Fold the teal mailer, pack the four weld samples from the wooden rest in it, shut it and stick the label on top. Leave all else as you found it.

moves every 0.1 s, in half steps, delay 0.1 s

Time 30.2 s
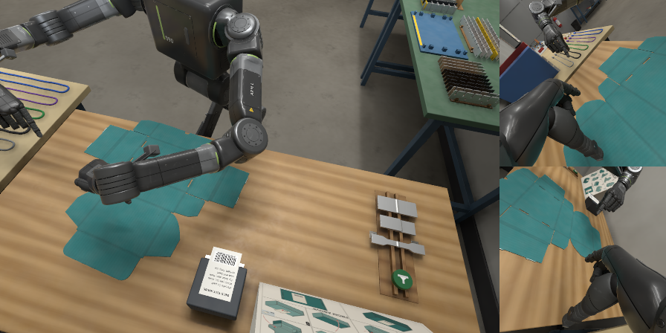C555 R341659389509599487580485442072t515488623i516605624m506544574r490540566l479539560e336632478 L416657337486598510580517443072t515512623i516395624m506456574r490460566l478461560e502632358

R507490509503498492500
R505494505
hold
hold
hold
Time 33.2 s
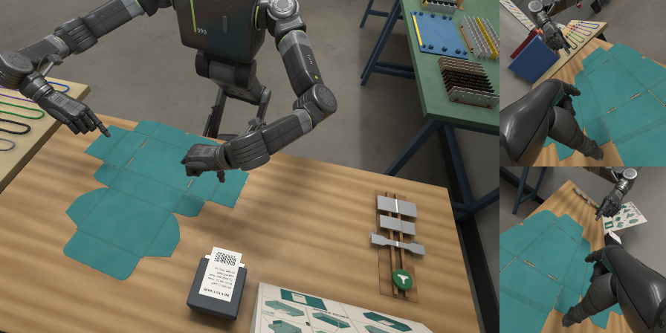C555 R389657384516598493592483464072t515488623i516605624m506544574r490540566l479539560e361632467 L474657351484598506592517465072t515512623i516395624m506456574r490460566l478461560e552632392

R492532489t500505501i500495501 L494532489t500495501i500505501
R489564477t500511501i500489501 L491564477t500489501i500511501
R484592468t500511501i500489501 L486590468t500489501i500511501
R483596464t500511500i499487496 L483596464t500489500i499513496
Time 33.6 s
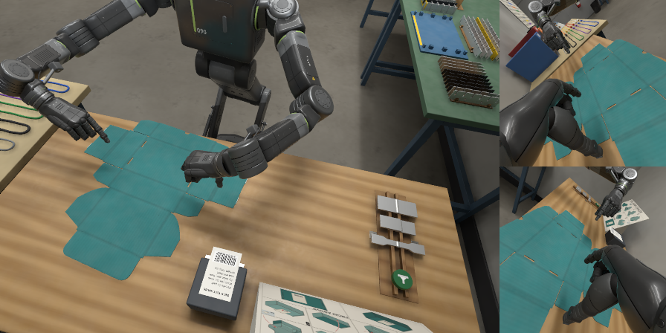C555 R388664382516598494592482464064t515493624i516600625m506544574r490540566l479539560e363634465 L473664349484598507592517465064t515507624i516400625m506456574r490460566l478461560e549634392

R486594468t500510495i499487488 L484596468t500490495i499513488
R488584473t500512487i501486483 L487584476t500488487i501514483
R496570484t500512483i501490486 L490570489t500488483i501510486
R501558496t501509487i502490494 L496558497t501491487i502510494
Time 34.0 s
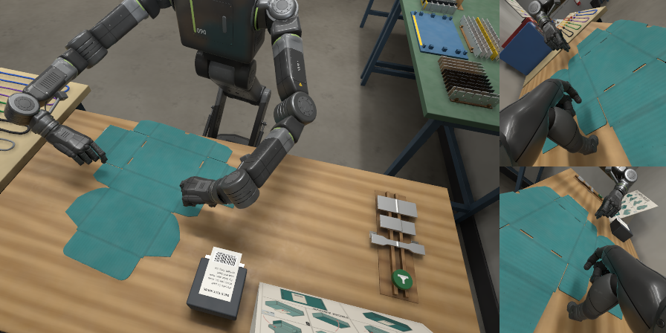C555 R384683375517598494592482464039t515508620i515581614m506544574r490540566l479539560e371638457 L469683342484598507592518465039t515492620i515419614m506456574r490460566l478461560e538638392

R502534500t501511493i501490499 L498534500t501489493i501510499
Rt501510498i500495500 L498510502t501490498i501505500
R500498502t500505499i500499499 Lt500495499i500501499
Rt500504499i501496498m500500499r500500499l500500499 Lt500496499i501504498m500500499r500500499l501500499
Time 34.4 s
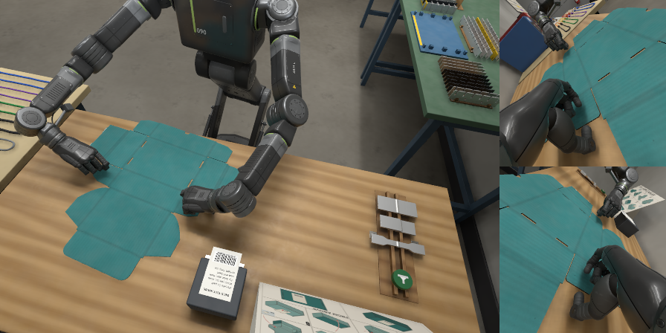C555 R384691374516598494592482464020t517521607i517570608m506544574r490540566l479539560e374640455 L468691341484598507592517465020t517479607i517430608m506456574r490460566l478461560e534641393

Rt500497500i500497500m501500500r500500501l501500500 Lt500503500i500502500m501500500r500501500l501500500
Rt500501500r500500501 Lt500499500m500500501
Rt500502499i500498500r500500501 Lt500498499i500502500m500500501r501500500
Rt501511497i502491496m500500497r500500497l500500498 L504496501t501490497i502509496m500500497r500499498l500500498
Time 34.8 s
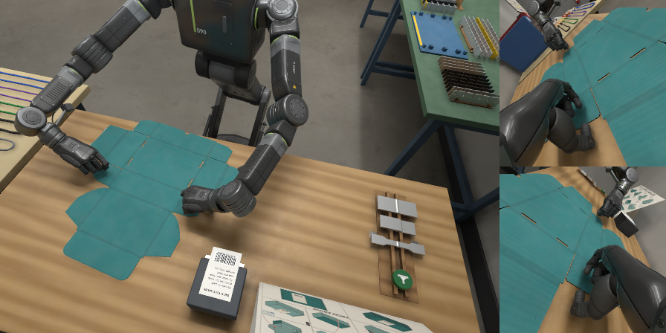C555 R384691374516598494592483464018t517522607i517567607m507544574r490540566l479539560e374640455 L469691341484599507592517465018t517478607i517432607m506456574r490460566l479461560e534641393

Rt501502500i500501500m499500500r500500499l499500500 Lt501498500i500500501m500500499r500499500l500500499
Li499498501l500500501
Rr500500501l500500501 L500498502m500500502r500500501l500500501
Rm500500501r500500501
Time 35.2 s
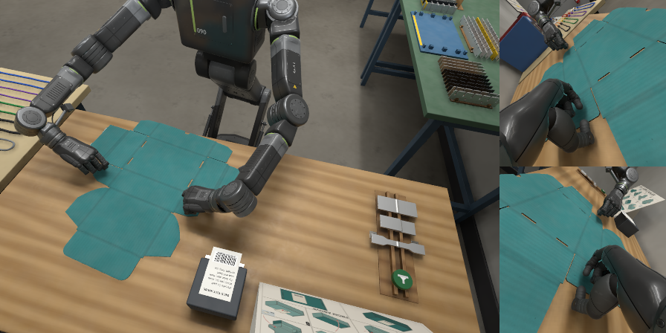C555 R384691374516598494592483464012t517528606i518566607m506544573r490540565l478539559e374640455 L469691341484599506592517465012t517472606i518434607m506457573r490459566l479461559e534641393

Li500499500
R502500502 L500500502
R502504502 L500504502
R502508502 L500508502
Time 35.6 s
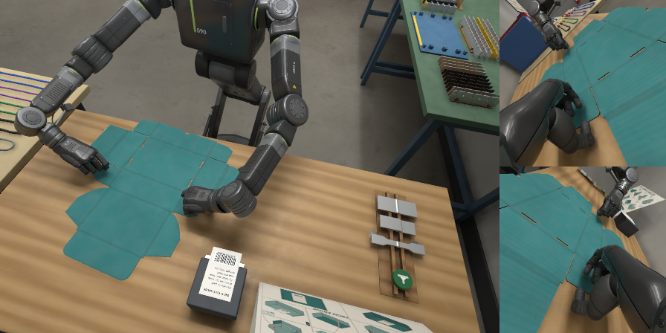C555 R385692374516598493592483464015t517526606i517568607m506543574r490540566l478539560e374640455 L469691341484599506592517465014t517474606i517432608m506457574r490459566l479461560e534641393

R502510502 L502510502
R502506502 L502508502
R500502502
hold
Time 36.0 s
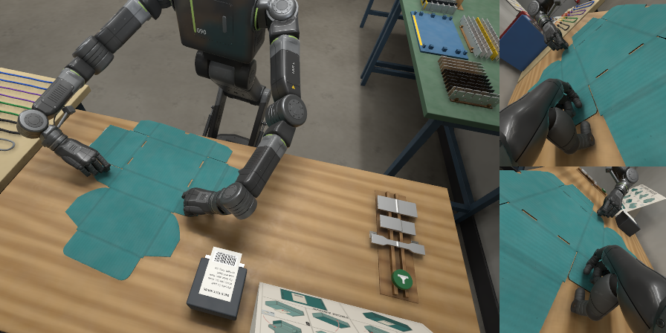C555 R385694373516598494592483464015t517526606i517568607m506543574r490540566l478539560e375640455 L469694341484598507592517465014t517474606i517432608m506457574r490459566l479461560e533641393

hold
hold
R503500504 L499500504
R505502505 L499502506498502500500
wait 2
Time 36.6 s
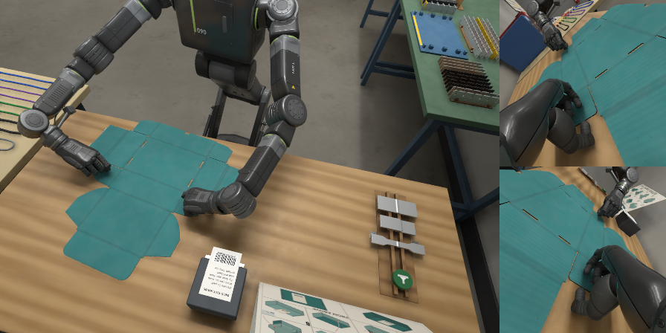C555 R385694374516598493592483464015t517526606i517568607m506543574r490540566l478539560e375641455 L469694341484599506592517464014t517474606i517432608m506457574r490459566l479461560e533641393

hold
R502500502t500500501 L501500504
R504498501 L499500504t500500501
R508498501 L495498505
R510500499 L491498507
R512500498 L489500508
